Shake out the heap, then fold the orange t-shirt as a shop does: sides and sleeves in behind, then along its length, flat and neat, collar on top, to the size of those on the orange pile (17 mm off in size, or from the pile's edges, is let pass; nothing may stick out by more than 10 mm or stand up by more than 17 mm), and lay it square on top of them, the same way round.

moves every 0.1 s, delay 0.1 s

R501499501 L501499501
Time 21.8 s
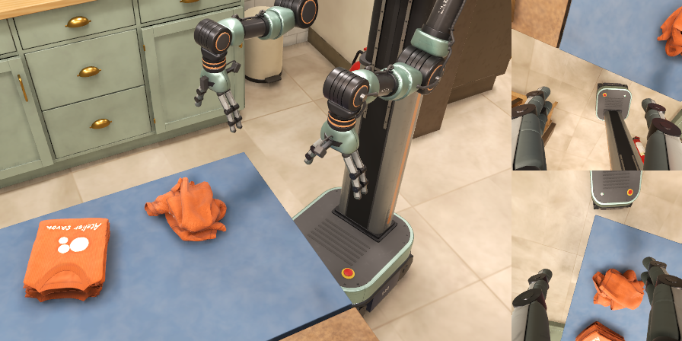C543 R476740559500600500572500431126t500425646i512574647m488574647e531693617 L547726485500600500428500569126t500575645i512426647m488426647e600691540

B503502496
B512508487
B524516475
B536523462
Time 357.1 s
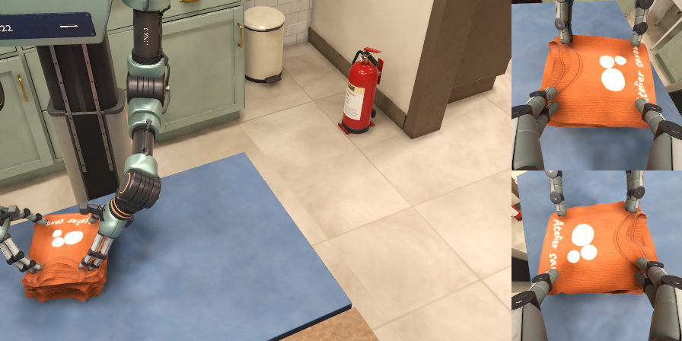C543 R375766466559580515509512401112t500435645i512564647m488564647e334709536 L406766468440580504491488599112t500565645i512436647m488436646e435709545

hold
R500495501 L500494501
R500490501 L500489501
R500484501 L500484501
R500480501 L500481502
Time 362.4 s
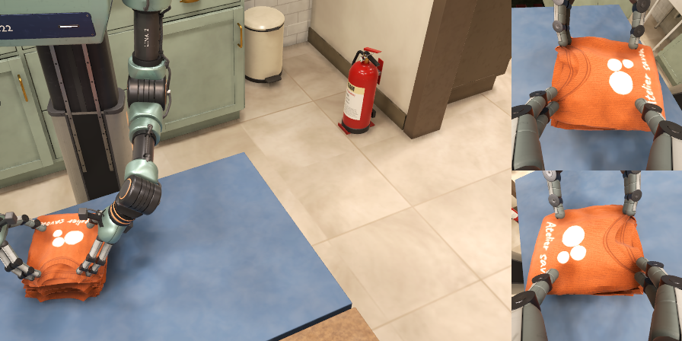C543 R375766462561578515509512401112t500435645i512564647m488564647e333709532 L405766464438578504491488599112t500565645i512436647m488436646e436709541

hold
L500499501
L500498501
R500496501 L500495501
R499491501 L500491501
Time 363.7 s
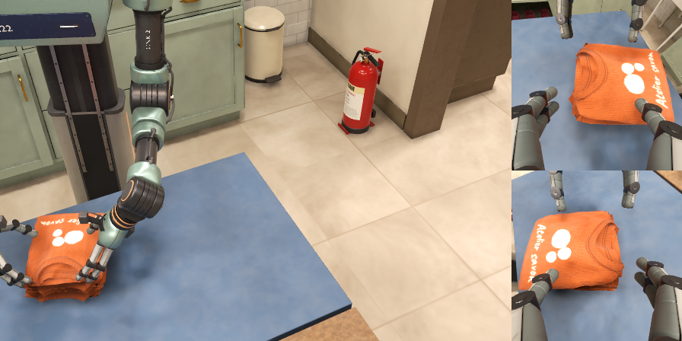C543 R373761451561579511509508401112t500435645i512564647m488564647e331709524 L409761454438578501491492599112t500565645i512436647m488436646e439709533

R496500482498500500500 L506499482498500500500
R496500482498500500500 L506500482498500500500
R497500480498500499500 L506500481498500499500
R496500481498500500500 L506500481498500499500
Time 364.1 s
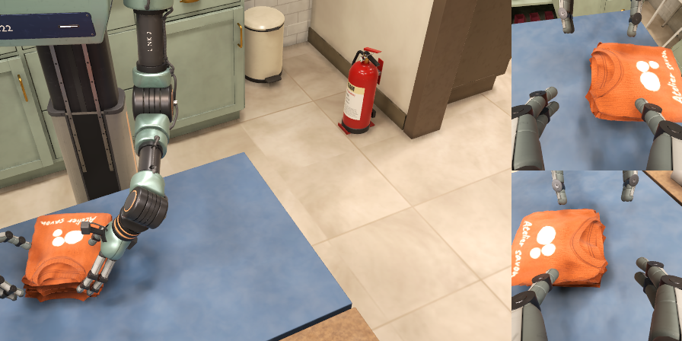C543 R372762443561579510509505401112t500435645i512564647m488564647e329707516 L411761446438578499492494599112t500565645i512436647m488436646e442707526

R496501481498500500500 L507500481498500500500
R496501482498500500500 L507501482498500500500
R496501482498500500500 L506501482
R497501482 L505502482498500500500
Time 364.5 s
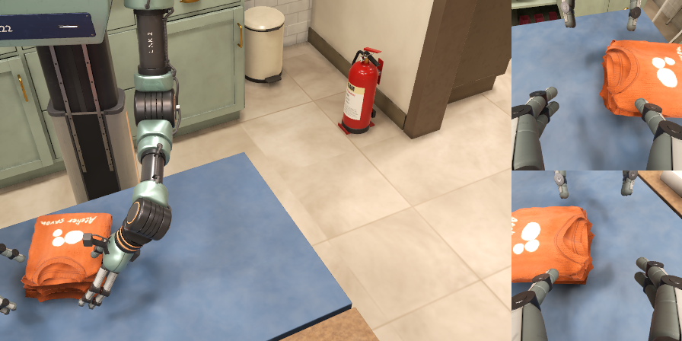C543 R370762435561579508509503400112t500435645i512564647m488564647e328705509 L414762438438579497492497600112t500565645i512436647m488436646e444705518

R497502482499500500500 L506502481
R497503482498500500500 L506503482
R496506484 L505505484498500499500
R496509486498500500500 L504509486
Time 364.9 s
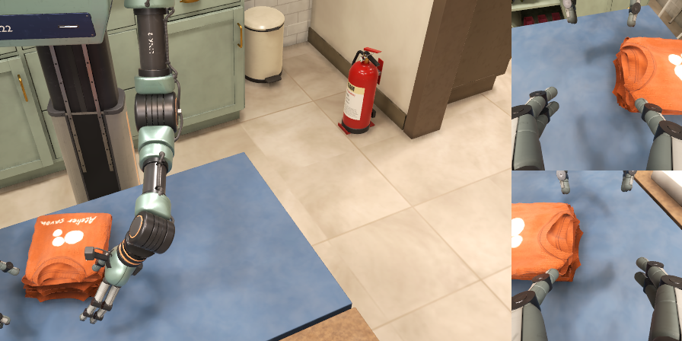C543 R369764427561579506509501400112t500435645i512564647m488564647e327702501 L416764430438579496492499600112t500565645i512436647m488436646e446702510

R497513492 L503514492
R498516497 L502517497
R500515501 L500515501
R500511502 L500511501
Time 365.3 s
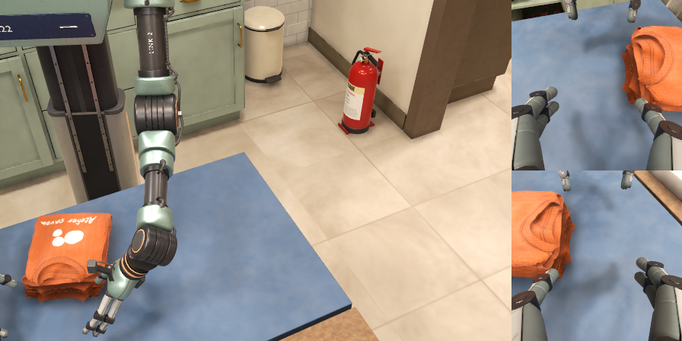C543 R368771424561579506509500400112t500435645i512564647m488564647e327700497 L417771427439579496492499600112t500565645i512436647m488436646e447700506

R500505502 L500505501
R500501501
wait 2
L499499502
R501499503 L499499503
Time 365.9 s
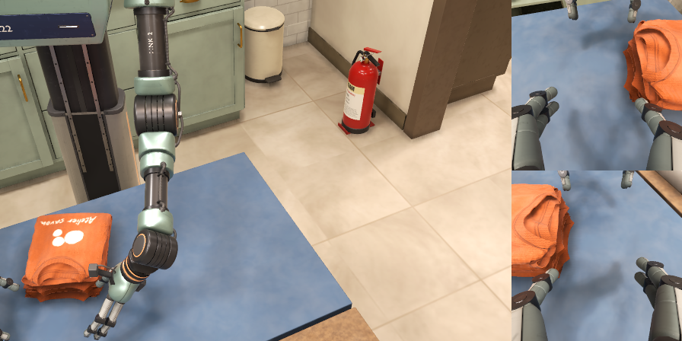C543 R368772425561579506509500400112t500435645i512564647m488564647e327700497 L417772427439579495492499600112t500565645i512436647m488436646e447700506

R501499504 L499499504
R501499505 L499499505
R501499505 L499499505
R502499506 L499499506
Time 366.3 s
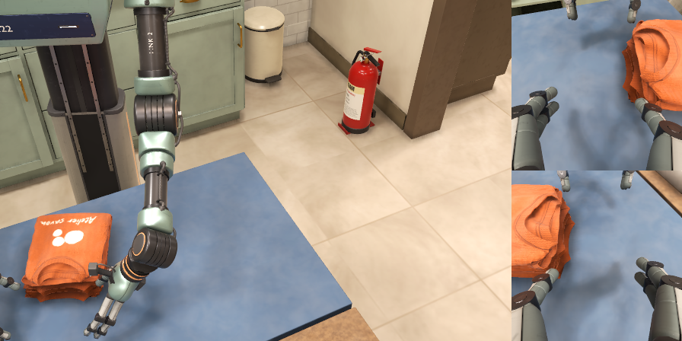C543 R368772426561579506509500400112t500435645i512564647m488564647e327701498 L416772429439579495492500600112t500565645i512436647m488436646e447701507

R502499505 L499499506
R502499505 L499499505
R501499505 L499498505
R501499505 L498499505
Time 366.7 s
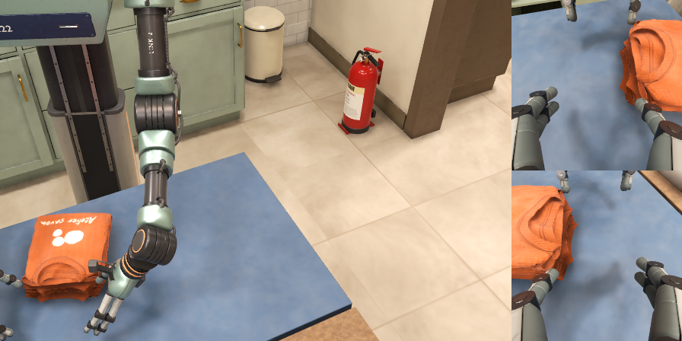C543 R369772427561579506509500400112t500435645i512564647m488564647e328702500 L416772430439579495492500600112t500565645i512436647m488436646e446702509

R501499505 L498499506
R502499505 L499499505
R501499504 L500499504
R501499503 L500499503
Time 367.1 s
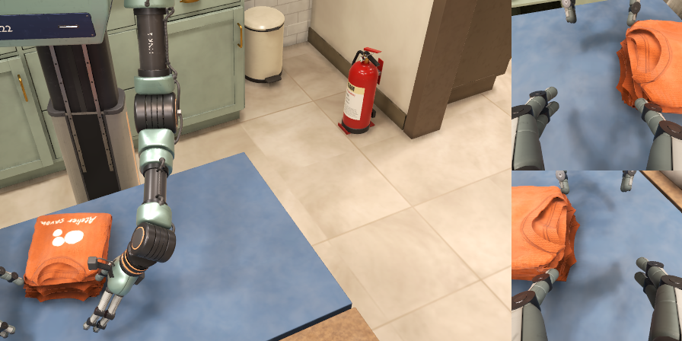C543 R370772429561579506509500400112t500435645i512564647m488564647e328703502 L416772432439579495492499600112t500565645i512436647m488436646e446703511

hold
hold
hold
R497499497 L503499497
R494498492 L506498491499499500500
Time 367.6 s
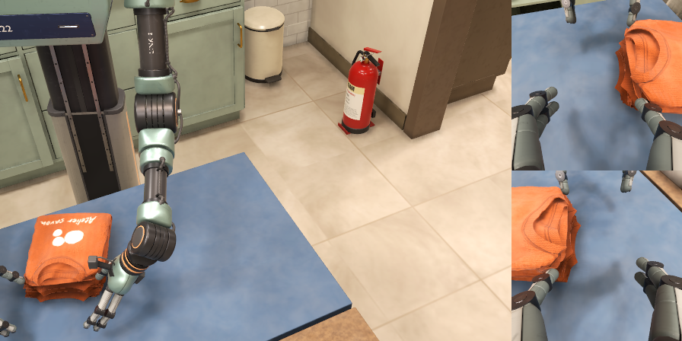C543 R370772429561579506509500400112t500435645i512564647m488564647e328703502 L416772432439579495492499600112t500565645i512436647m488436646e446702511

R491493486 L510493486
R491488484500501499500 L511488485
R494480489 L508480490
R498474498500500500500 L503474498
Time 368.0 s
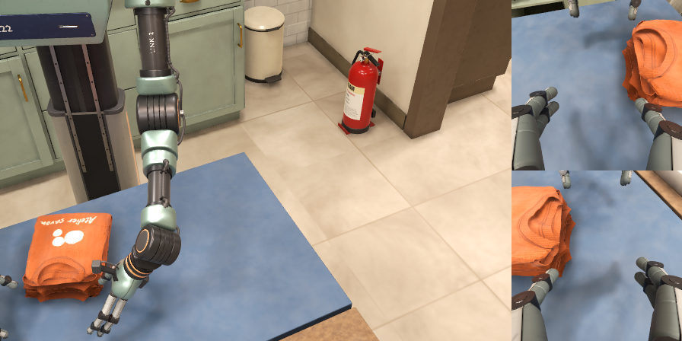C543 R366770423562578505508500400112t500435645i512564647m488564647e326700497 L419769427439579494491500600112t500565645i512436647m488436646e449700506

R500470504 L500470504
R501470508 L499470508
R502472511 L498473511
R502474514 L497475514
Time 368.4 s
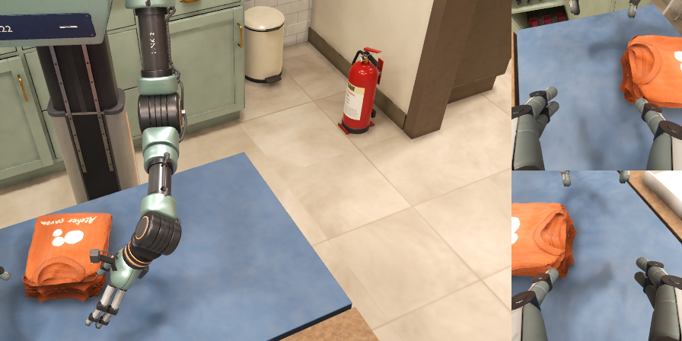C543 R366758425561579505509500400112t500435645i512564647m488564647e326703502 L420757428439579494491501600112t500565645i512436647m488436646e448703511

R502477517 L496478517
R502480521500500500500 L495480521
R502483524 L495482524
R503484525 L494484525500500500500
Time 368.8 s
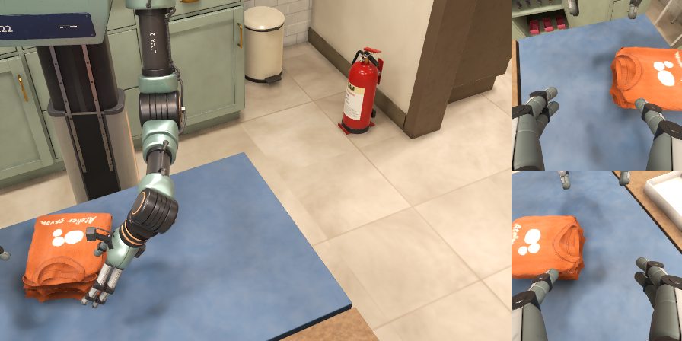C543 R367749432561579505508500400112t500435645i512564647m488564647e326706510 L418749435439579494491500600112t500565645i512436647m488436646e447706519

R503486526 L494487526
R503488527 L494489526
R502490527 L494490527
R502491528500500501500 L493491528
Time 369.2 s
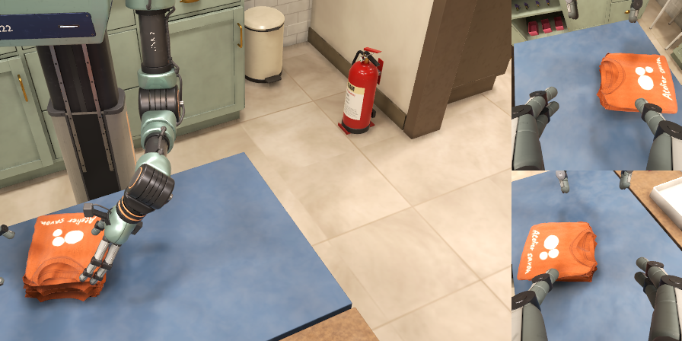C543 R368744442561579505508500400112t500435645i512564647m488564647e326708520 L416744445439579494490501600112t500565645i512436647m488436646e445708529

R502493528 L493493529
R502494528 L494494528
R503495529 L494495528500501499500
R503495528 L493496528
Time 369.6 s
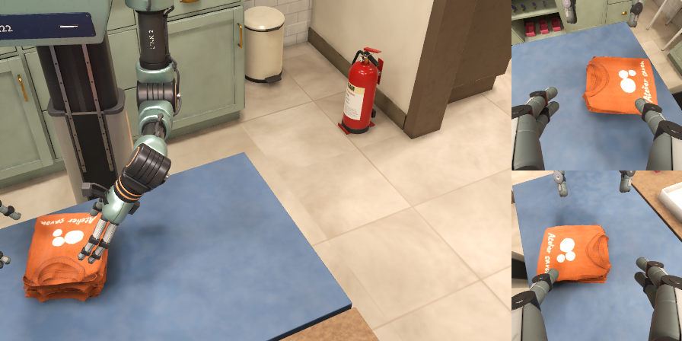C543 R369741454560580505508500400112t500435645i512564647m488564647e328709530 L413741457439579494491501600112t500565645i512436647m488436646e441709540

R502497529 L493497529
R502498528 L494497528
R502498524 L495498523
R502498517 L496499517
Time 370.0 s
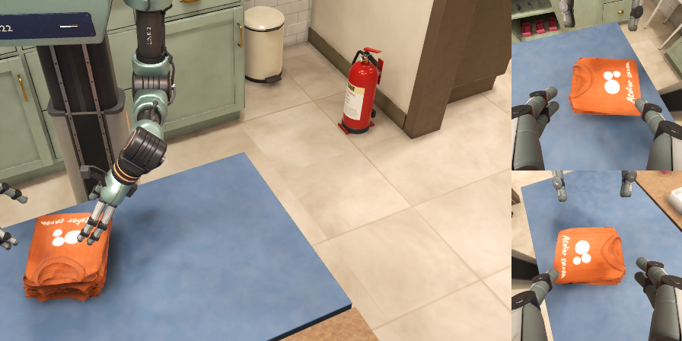C543 R370740465560580505508500400112t500435645i512564647m488564647e330709541 L411740468440580494491501600112t500565645i512436647m488436646e437709550

R501499509 L498500509
R500500503
hold
hold
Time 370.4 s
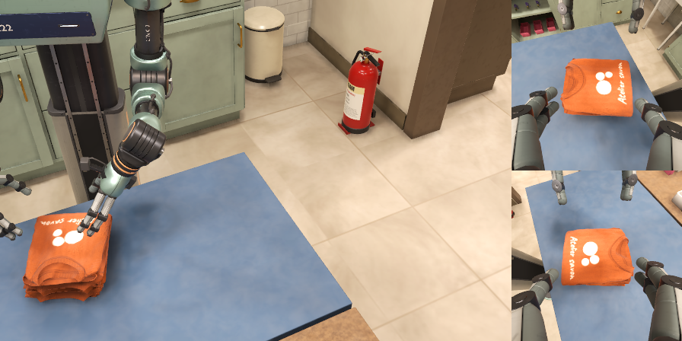C543 R370740468560580505508500400112t500435645i512564647m488564647e331709543 L410740471440580494491501600112t500565645i512436647m488436646e436709552

R495496501500500501500t500495500i500504500m500505500 L505496502500500499500t500504500i500496500m500496500
R488493501500499502500t500490500i500510500m500510500 L511492504500500498500t500508501i500490500m500491500
R481488501500499503500t500491500 L519488505501500497500m500491500
R475485501500500504500 L524485505501500496500t500506500
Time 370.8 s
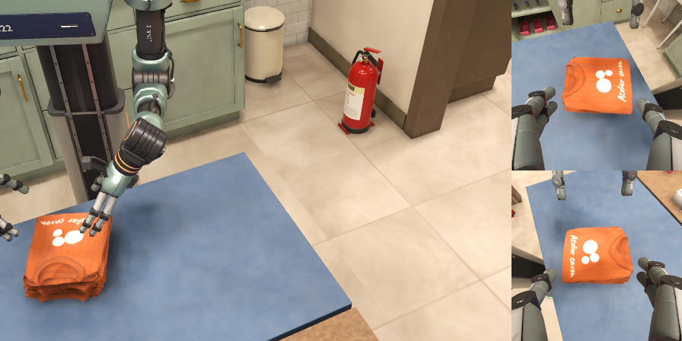C543 R367738468559581505509500400126t500428646i512572647m488572647e326709542 L413738472441581494491501600125t500571646i512429647m488430646e441709552

R473484501500500505500 L527484504501500496500
R472484501499500505500 L527484505500500496500
R473485501499500504500 L527484506500500496500
R473485501500500504500 L527484506501500496500
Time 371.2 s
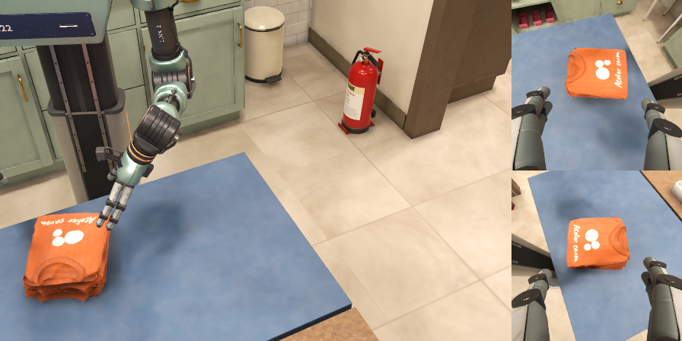C543 R356732468553584505509500400126t500425645i512575647m488574647e310708539 L424732473446584495491500600126t500575645i512426646m488426646e457708552

R478487501500499503500 L522487505501500496500
R484490501500499502500 L516490503
R491494501500500501500 L508494502500500499500
L503498501
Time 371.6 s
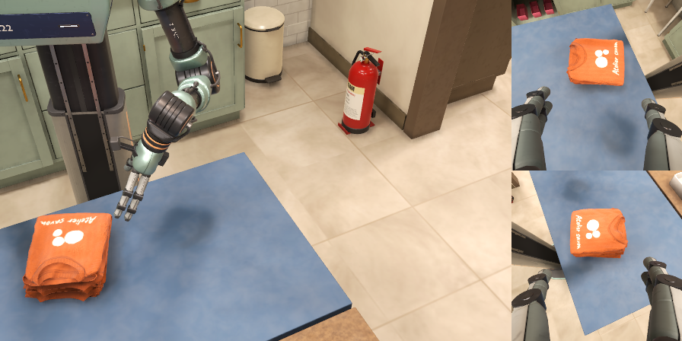C543 R348728468550586505509500400126t500425645i512574647m488574647e298704537 L432727475450587496491500600126t500575645i512426646m488426646e469705551

L500499501
hold
hold
hold
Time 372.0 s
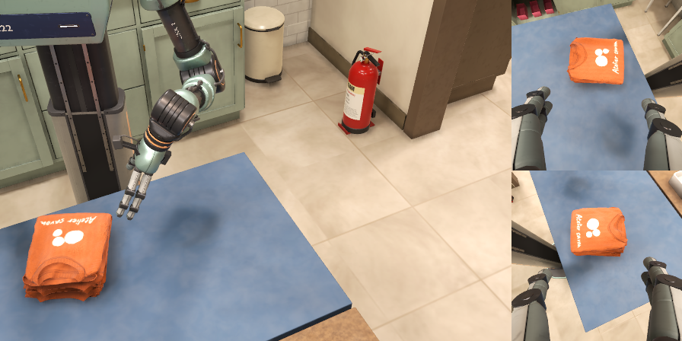C543 R347727468550587505509500400126t500425645i512574647m488574647e298704537 L433727475450587496491500600126t500575645i512426646m488426646e469705551

hold
hold
hold
hold
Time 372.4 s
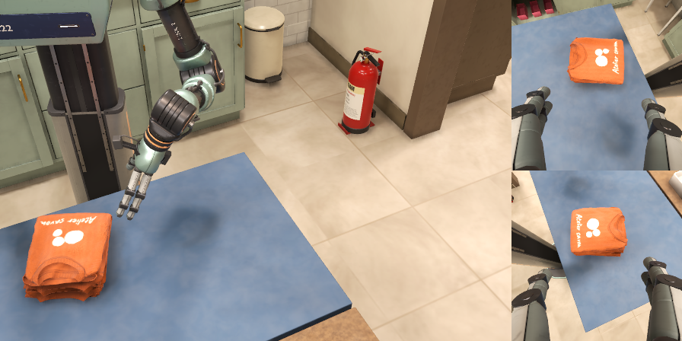C543 R347727468550587505509501400126t500425645i512574647m488574647e298704537 L433727475450587496491500600126t500575645i512426646m488426646e469705551

done
